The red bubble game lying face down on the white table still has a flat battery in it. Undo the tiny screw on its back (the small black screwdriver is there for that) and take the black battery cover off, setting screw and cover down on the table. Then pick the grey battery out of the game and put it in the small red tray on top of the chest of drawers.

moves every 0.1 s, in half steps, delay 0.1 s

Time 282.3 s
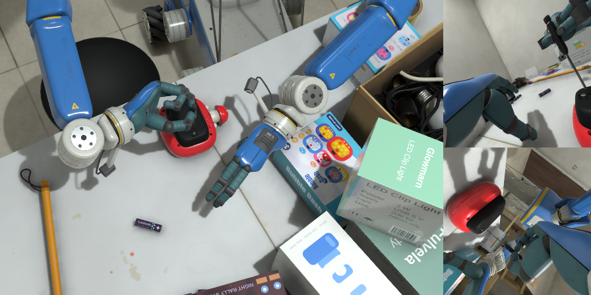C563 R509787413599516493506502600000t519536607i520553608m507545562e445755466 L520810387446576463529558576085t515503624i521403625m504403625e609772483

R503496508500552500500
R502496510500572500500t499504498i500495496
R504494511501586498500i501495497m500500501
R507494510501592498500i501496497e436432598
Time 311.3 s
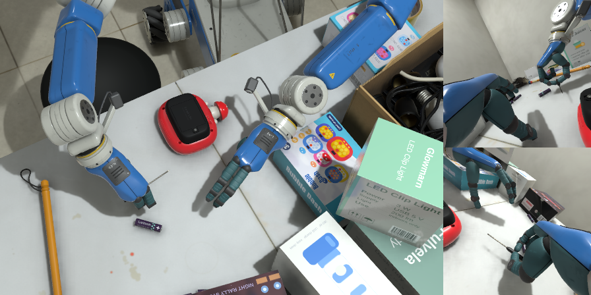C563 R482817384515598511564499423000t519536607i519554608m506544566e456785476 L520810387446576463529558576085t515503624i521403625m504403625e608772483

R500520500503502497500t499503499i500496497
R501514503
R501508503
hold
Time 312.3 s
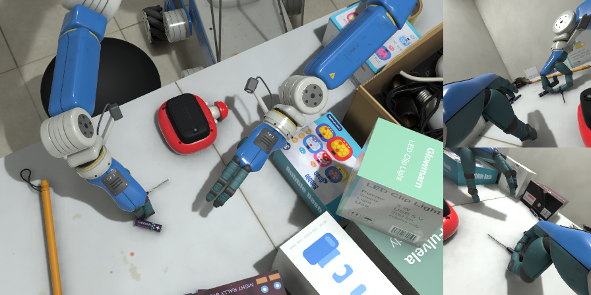C563 R482823383517598513563500422000t518536607i519554608m506544566e458786475 L520810387446576463529558576085t515503624i521403625m504403625e608772483

Rt500501500i500499500
Rt500499500i500501500
Rt500496500i499503500
Rt500494500i499506500
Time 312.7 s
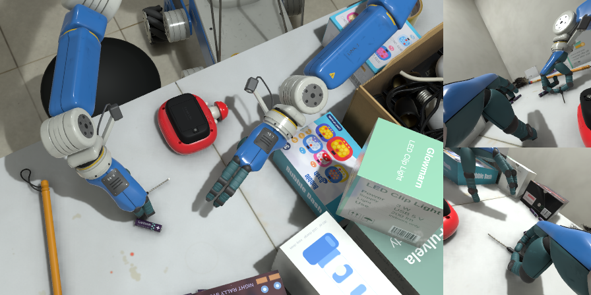C563 R482823383517598513563500422000t518536607i519554608m506544566e458786475 L520810387446576463529558576085t515503624i521403625m504403625e608772483

Rt500492502i499509500m500500502
Rt499493502
Rt499494500i499503500m500500506
Rm500500506
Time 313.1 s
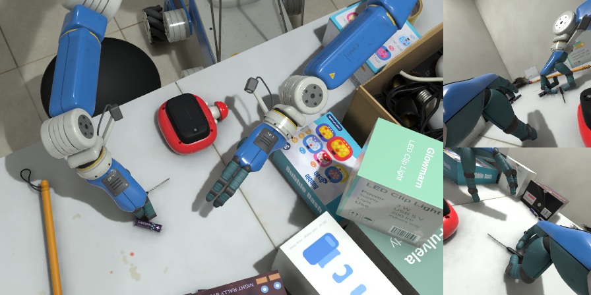C563 R482823383517598513563500422009t518529607i518563608m506544567e458786475 L520810387446576463529558576085t515503624i521403625m504403625e608772483

Rm500500505
hold
Ri500499500m500500502
Rt500502500i501498499m500500499
Rm500500497
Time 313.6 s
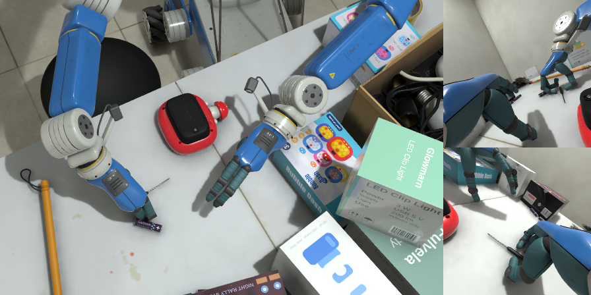C563 R482823383517598513563500422012t517526606i518563608m506544574e458786475 L520810387446576463529558576085t515503624i521403625m504403625e608772483

R501488503500498500500i500498499
R503472503500496500500t500502500m500500497
R506456507497488501500
R511450514495476502500t500502500i499502501m500499504
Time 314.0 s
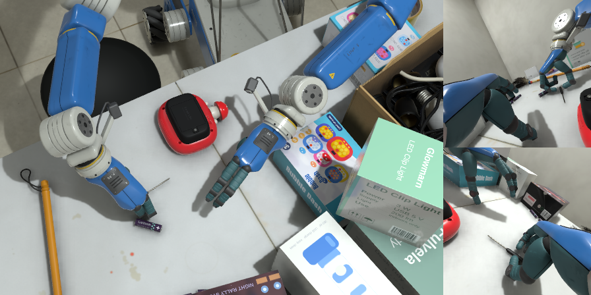C563 R482820383517598514564500423009t517529606i518561607m506544570e458785475 L520810387446576463529558576085t515503624i521403625m504403625e608772483

R514450517493466501500m500499504
R518450519493462501500
R513464515496472500500i500501500m500501502
hold
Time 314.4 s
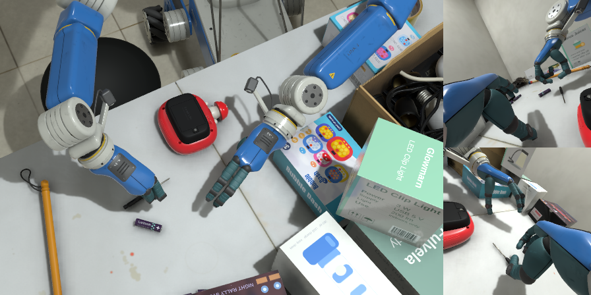C563 R485811386513598513580497440008t517530606i518563608m506543573e457782473 L520810387446576463529558576085t515503624i521403625m504403625e608772483

hold
R503494503500498500500t500501500i500499500
R510486511497490501500i500498499m500500499
R517476521495480502500t500503499i500497499m500500497
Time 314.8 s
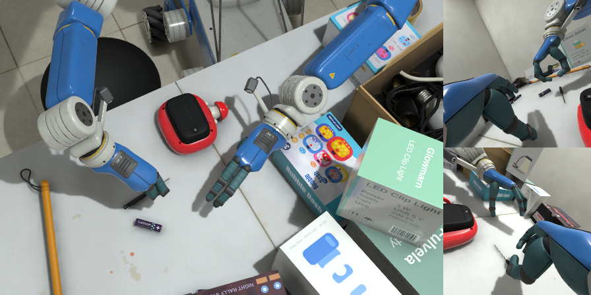C563 R485810387512598513582497443008t517531606i518563608m506544574e457781472 L520810387446576463529558576085t515503624i521403625m504403625e608772483

R524466530495470502500t500501500i500499500m500499500
R526462534495466502500t500502499i500498499m500500498
R531468538493462501500t500499500i500501500m500500502
R535478540493462501500t500500501i500500501
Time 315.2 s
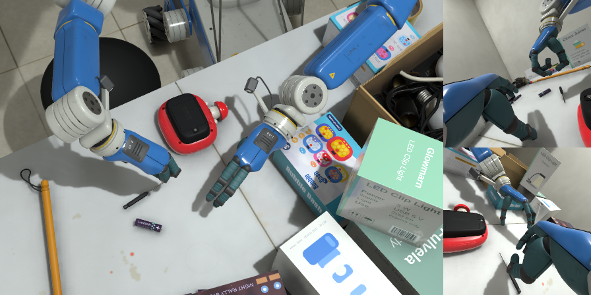C563 R490804392508599511592497461005t517533606i518561607m507543572e456780471 L520810387446576463529558576085t515503624i521403625m504403625e608772483

R539488544493462501500
R539494546492462503500
R540498547492462503500
R540498547495462502500e499500502
